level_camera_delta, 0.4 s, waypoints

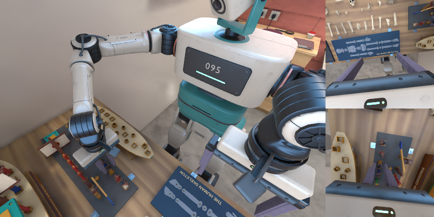R -193 580 245, 0 100 1, -63 1 -77, 29. L 163 378 112, 0 100 0, -78 0 63, 128. Base. Camera 644, 2 72 69, 100 -3 0

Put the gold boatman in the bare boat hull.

R500525500500500500471 L500500500 B500500500
